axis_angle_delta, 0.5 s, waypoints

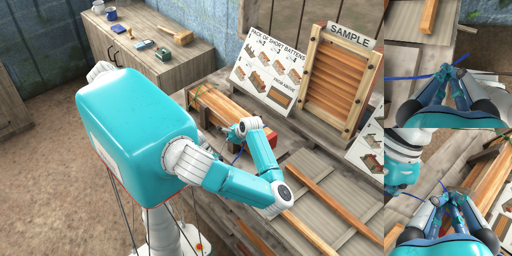R 379 -60 1001, 5 58 -82, 100 1 7, 0, tips 0 -4 125, 7 0 126, 0 4 127, -7 0 127. L 293 -124 864, 19 -65 -74, -67 -63 38, 0, tips 0 3 124, 7 0 128, 0 -5 127, -6 0 128. Base. Camera -320 -792 2093, 40 58 -71, 79 -62 -6

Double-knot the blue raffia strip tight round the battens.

right position: -1.0 -2.8 -1.6; rotation: -0.98 0.01 0.20 19.3; thumb: 0.0 1.8 -1.1; index: -2.6 0.0 -1.8; middle: 0.0 -2.8 -1.7; ring: 2.7 0.0 -1.8
left position: 0.0 0.0 0.0; thumb: 0.0 -1.7 -1.1; index: -3.1 0.0 -1.9; middle: 0.0 2.9 -1.8; ring: 3.0 0.0 -1.8
